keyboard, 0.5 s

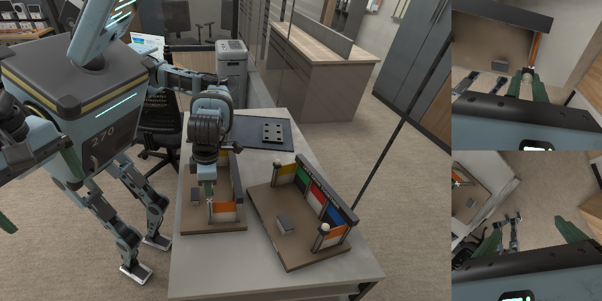R -295 305 250, 1 100 0, -42 1 -91, 110. L -48 516 454, 0 100 0, 8 0 -100, 22. Base. Camera 699, 0 63 77, 100 -1 0

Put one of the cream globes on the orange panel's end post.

L> a1 f7 s8 x22
